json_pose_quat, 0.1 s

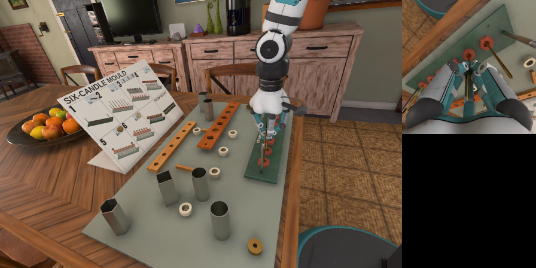R 426 25 94, 0 0 -100, 98 19 0, 0, tips 0 -8 147, 7 -3 147, 4 5 150, -5 7 147, -8 -3 151. Base. Camera 275 525 455, 52 -64 -56, -82 -56 -12
{"arm": {"position": [0.426, 0.025, 0.094], "rotation": [0.001, -0.638, -0.770, -0.001], "gripper": 0.000, "thumb": [0.000, -0.008, 0.147], "index": [0.007, -0.003, 0.147], "middle": [0.004, 0.005, 0.150], "ring": [-0.005, 0.007, 0.147], "little": [-0.008, -0.003, 0.151]}, "base": [0.000, 0.000, 0.000]}

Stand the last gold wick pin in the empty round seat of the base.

{"arm": {"position": [0.425, 0.025, 0.095], "thumb": [0.000, -0.009, 0.147], "index": [0.008, -0.003, 0.147], "middle": [0.004, 0.006, 0.150], "little": [-0.008, -0.003, 0.150]}}
